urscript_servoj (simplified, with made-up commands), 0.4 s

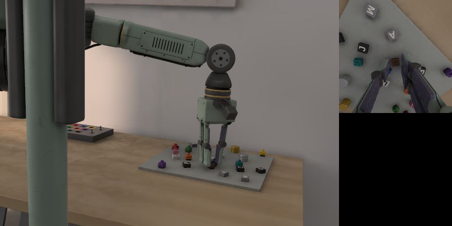R joints -26 101 97 107 82 80 63, 661 -216 759, 0 1 -100, -61 79 1, 25. Torso joints 582. Base. Camera -241 -390 1027, 94 30 -18, 32 -95 6
servoj([-0.4563, 1.7574, 1.7005, 1.8603, 1.4261, 1.4009, 1.1019])
rq_move(203)
set_torso([0.582])
set_base([0.000, 0.000, 0.0000])

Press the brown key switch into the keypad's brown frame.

servoj([-0.4557, 1.7520, 1.7082, 1.8628, 1.4353, 1.3934, 1.0962])
set_base([0.000, 0.000, -0.0001])
